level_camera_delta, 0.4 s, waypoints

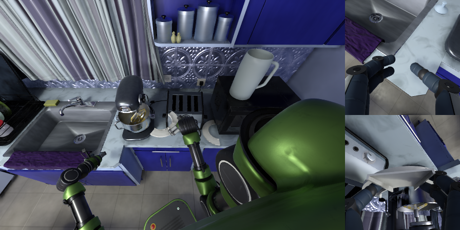R 16 667 456, -42 86 29, -58 -1 -81, 63, tips 0 -41 145, 12 41 146, -12 36 147. L -466 758 310, -35 71 61, 87 0 50, 26, tips 0 22 146, 12 -21 147, -12 -21 147. Base. Head -30 50. Camera 1793, 0 77 64, 100 0 0

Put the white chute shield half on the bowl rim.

R413461615501437503485t500523496i500479497m500481497 L500500500500500500501t500500500i500500499m500499500 B500500500
